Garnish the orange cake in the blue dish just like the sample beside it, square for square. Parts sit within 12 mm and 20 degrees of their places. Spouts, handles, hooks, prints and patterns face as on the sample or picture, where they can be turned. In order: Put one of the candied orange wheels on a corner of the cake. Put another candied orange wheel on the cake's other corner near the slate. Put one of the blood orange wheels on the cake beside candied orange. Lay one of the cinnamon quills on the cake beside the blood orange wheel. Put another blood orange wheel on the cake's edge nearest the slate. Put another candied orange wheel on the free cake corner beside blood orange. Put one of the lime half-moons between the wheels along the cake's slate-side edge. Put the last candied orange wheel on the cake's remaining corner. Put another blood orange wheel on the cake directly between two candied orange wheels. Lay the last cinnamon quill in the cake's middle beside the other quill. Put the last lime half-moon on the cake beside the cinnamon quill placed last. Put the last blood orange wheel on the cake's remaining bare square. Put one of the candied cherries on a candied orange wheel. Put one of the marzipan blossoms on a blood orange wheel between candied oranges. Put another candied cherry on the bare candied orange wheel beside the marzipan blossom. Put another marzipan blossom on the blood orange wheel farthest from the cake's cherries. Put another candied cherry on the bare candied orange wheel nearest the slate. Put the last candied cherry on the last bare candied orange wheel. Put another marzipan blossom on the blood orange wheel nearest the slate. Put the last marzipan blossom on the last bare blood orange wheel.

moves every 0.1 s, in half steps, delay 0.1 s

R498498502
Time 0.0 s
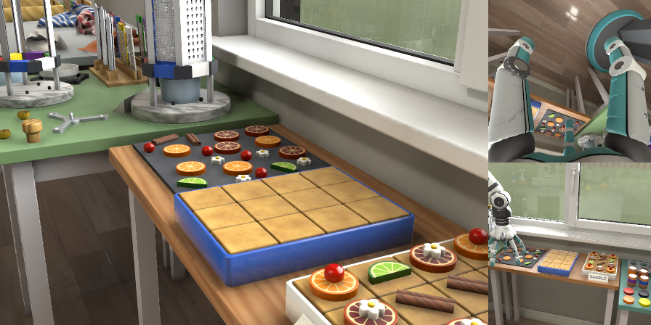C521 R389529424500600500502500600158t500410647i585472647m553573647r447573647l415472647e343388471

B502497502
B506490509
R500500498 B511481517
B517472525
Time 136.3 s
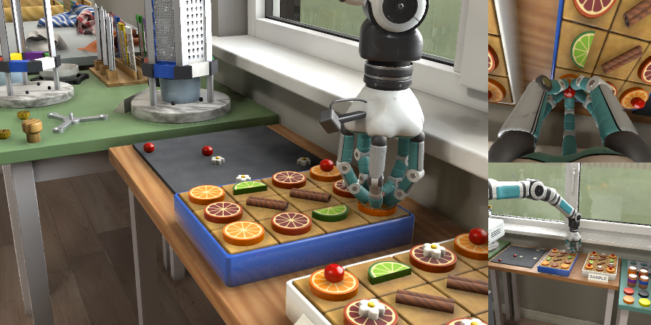C521 R540579441499600500531500595017t500483647i516495647m510513647r490513647l484495646e453464445

Rt500499500i501500500m501501500r499501500l499500500
Rt500499500i501500500r499501500
Rt500496500i503499500m502502500r498503500l497499500
Rt500494500i505498500m503504500r497504500l495498500
Rt500495500m503504500r497504500
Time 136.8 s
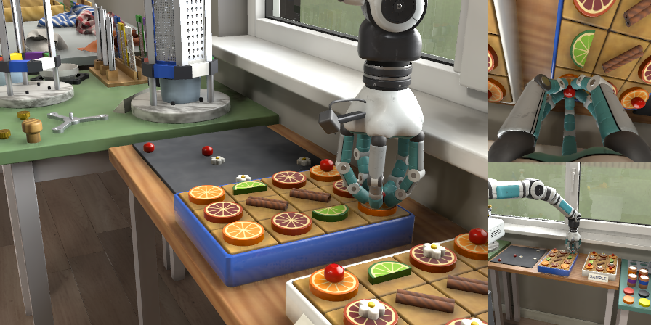C521 R540579441500600500531500595021t500481647i517494647m511515647r489515647l482494647e453463445

hold
hold
hold
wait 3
R496496501
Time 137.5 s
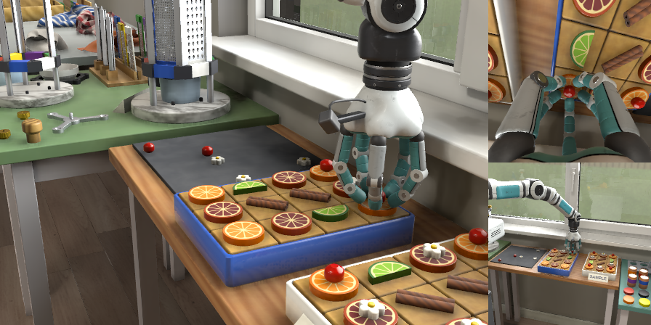C521 R540579441500600500531500595030t500477647i522493647m513519647r486519647l478493647e453463445

hold
R498498502
hold
hold
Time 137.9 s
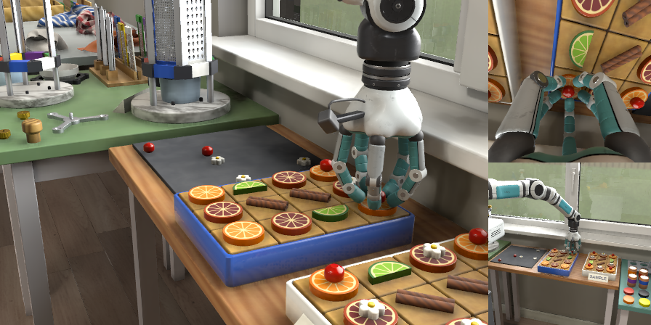C521 R540579442500600500531500595030t500477647i522493647m513519647r486519647l478493647e453463445

R496482501
R489466507
R478462531500496500500
R462472558500490500500t500499500i502500500m501502500r499502500l499500500
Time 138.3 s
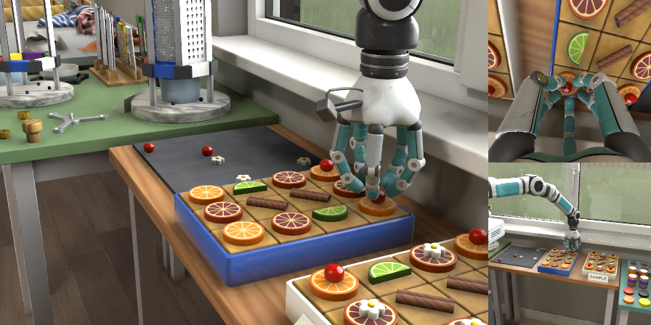C521 R539574443500600500531500595030t500477647i522493647m513519647r486519647l478493647e453458446

R457480577500488500500t500495500i505499500m503504500r497504500l495499500
R458488587500488500500t500492500i508497500m505507500r495507500l492498500
R460494591500488500500t500489500i510496500m506509500r494509500l490497500
R460498591500486500500t500489500i511496500m507510500r493510500l489496500
